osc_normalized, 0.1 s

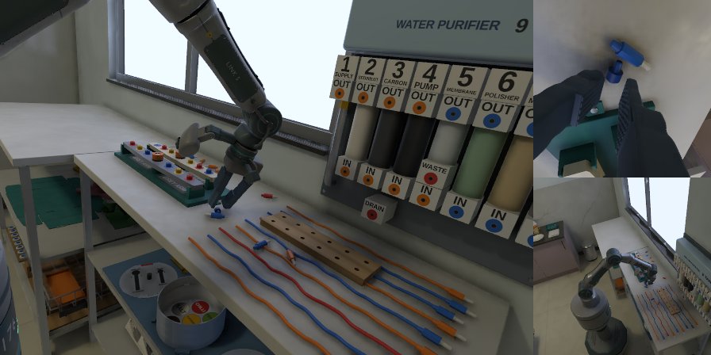R 559 165 869, -27 24 -93, -95 8 29, 20. Base. Camera 292 -493 1197, 50 80 -33, 87 -48 15

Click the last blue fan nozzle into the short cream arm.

[-0.001, 0.000, -0.030, 0.000, 0.000, 0.000, 0.56, 0.000, 0.000, 0.000]
